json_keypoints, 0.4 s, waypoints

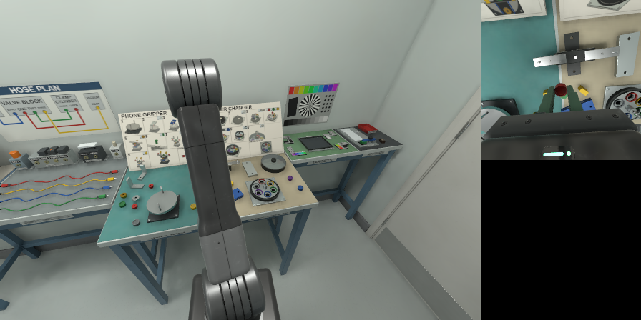R 589 66 111, 0 0 -100, 14 -99 0, 24. Base. Camera -82 -6 648, 79 -6 -62, -8 -100 0
{"arm": {"points": [588.9, 66.0, 230.7, 586.1, 88.3, 110.7, 592.1, 44.3, 110.7]}, "base": [0.0, 0.0, 0.000]}

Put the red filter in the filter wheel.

{"arm": {"points": [555.0, -79.8, 230.0, 553.8, -70.2, 110.0, 556.5, -90.1, 110.1]}, "base": [0.1, -0.1, 0.000]}
